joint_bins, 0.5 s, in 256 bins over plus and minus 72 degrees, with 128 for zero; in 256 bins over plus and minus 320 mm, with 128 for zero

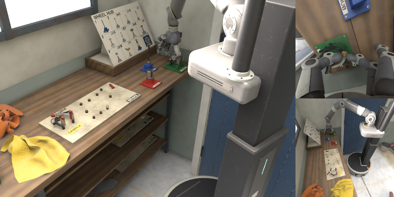R joints 16 65 -9 74 0 48 -34, 672 -235 56, 0 0 -100, 99 -12 0, 10, tips 0 -19 158, 30 94 176, 0 15 160, -30 94 176. Torso joints 912. Base. Camera -490 849 768, 66 -52 -54, -61 -80 2

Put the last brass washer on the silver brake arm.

128 128 128 128 128 128 128 23 128 125 129 128 128 128 128 131 129 128 128 128 128 128 128 128
